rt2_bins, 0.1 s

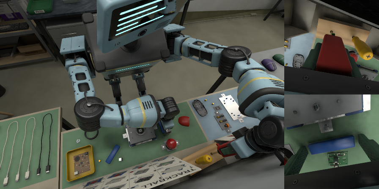R 440 88 14, 1 0 -100, -100 0 -1, 107. L 652 243 213, -1 -1 -100, 12 -99 1, 42. Base. Camera 639 -105 727, -50 17 -85, 29 96 3

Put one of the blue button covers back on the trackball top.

0 128 128 128 128 128 128 73 128 128 128 128 128 128 188 128 128 128
